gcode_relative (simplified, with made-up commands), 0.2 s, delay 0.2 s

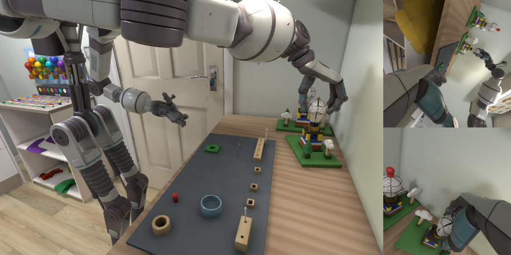R 868 49 175, -1 1 -100, 100 1 -1, 52, tips 21 21 153, 34 93 155, 9 93 155. L 318 127 146, 30 -72 62, -69 29 66, 119, tips 21 14 152, 30 -130 154, 6 -130 154. Base. Camera 632 -689 415, -26 88 -40, 96 25 -7

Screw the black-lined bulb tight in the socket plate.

T1 G91 G1 X0.2 Y1.0 Z0.7 A0.1 B0.1 C-21.9 S37.0
